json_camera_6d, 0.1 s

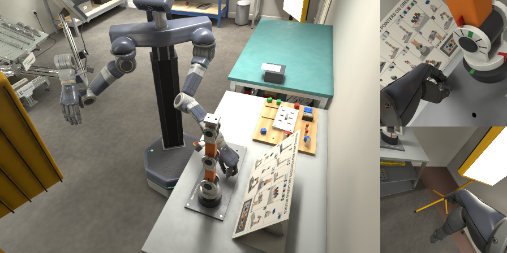R -509 -60 1157, 4 74 67, 18 66 -73, 96, tips 15 -12 123, 21 106 124, 4 106 125, -13 107 122, -28 104 102. L 167 210 1128, 8 77 63, -71 -41 58, 8, tips 15 -34 124, 24 -56 125, 6 -58 125, -10 -43 56, -22 -42 51. Base. Camera 972, -3 -74 -67
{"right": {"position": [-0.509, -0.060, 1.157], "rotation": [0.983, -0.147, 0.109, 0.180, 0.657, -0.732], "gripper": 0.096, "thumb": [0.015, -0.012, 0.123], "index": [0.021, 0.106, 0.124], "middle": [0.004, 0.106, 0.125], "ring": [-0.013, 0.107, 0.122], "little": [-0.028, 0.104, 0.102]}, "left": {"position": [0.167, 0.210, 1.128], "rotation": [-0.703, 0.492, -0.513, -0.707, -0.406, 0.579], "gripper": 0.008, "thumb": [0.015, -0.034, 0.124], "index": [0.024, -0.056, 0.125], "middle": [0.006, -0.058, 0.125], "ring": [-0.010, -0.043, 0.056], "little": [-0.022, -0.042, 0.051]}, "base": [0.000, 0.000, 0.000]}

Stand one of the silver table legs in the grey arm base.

{"right": {"position": [-0.510, -0.060, 1.157], "rotation": [0.983, -0.147, 0.110, 0.180, 0.656, -0.733], "gripper": 0.096, "thumb": [0.015, -0.012, 0.123], "index": [0.021, 0.106, 0.124], "middle": [0.004, 0.106, 0.125], "ring": [-0.013, 0.107, 0.122], "little": [-0.028, 0.104, 0.102]}, "left": {"position": [0.167, 0.216, 1.133], "rotation": [-0.703, 0.492, -0.513, -0.707, -0.407, 0.579], "gripper": 0.000, "thumb": [0.016, -0.043, 0.121], "index": [0.023, -0.053, 0.125], "middle": [0.006, -0.053, 0.123], "ring": [-0.010, -0.044, 0.056], "little": [-0.022, -0.042, 0.051]}, "base": [0.000, 0.000, 0.000]}
